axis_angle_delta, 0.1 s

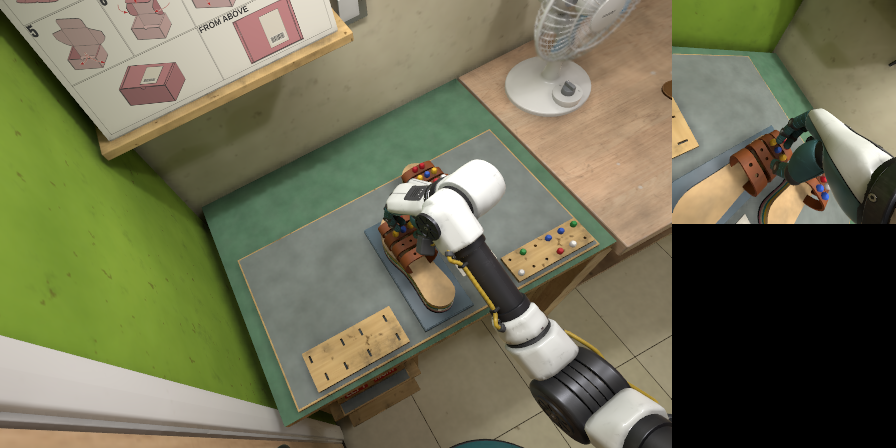R 634 -211 162, 0 0 -100, 95 32 0, 24, tips 17 26 124, 24 65 125, 6 65 125, -10 40 66, -21 39 60. Base. Camera 338 22 896, 47 -16 -87, -58 -79 -17

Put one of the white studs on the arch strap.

position: -4.5 -3.1 0.2; rotation: 0.43 0.90 0.06 0.2; gripper: 2.2; thumb: -0.1 0.2 0.0; index: 0.0 0.0 0.0; middle: 0.0 0.0 0.0; ring: 0.0 0.0 0.0; little: 0.0 0.0 0.0
base: 0.0 0.0 0.0
